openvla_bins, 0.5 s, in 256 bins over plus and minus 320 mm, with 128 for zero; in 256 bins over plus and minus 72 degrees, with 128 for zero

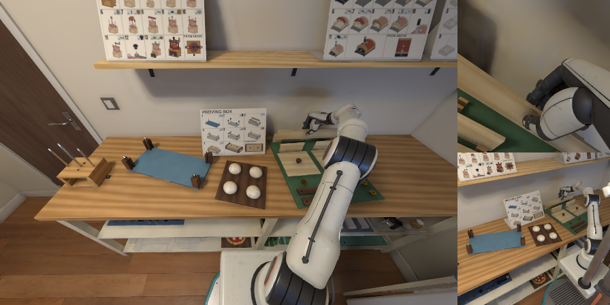R 510 -136 992, -2 57 82, -9 -82 57, 3, tips 21 53 177, 34 77 178, 9 76 178, -14 60 80, -31 59 72. Base. Head 0 44. Camera 1615, 0 -72 -70

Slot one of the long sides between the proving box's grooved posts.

75 127 116 116 132 132 1 128 128 128 128 128 128 128 128 128 128 129 128 128 128 128 128 128 128 128 128
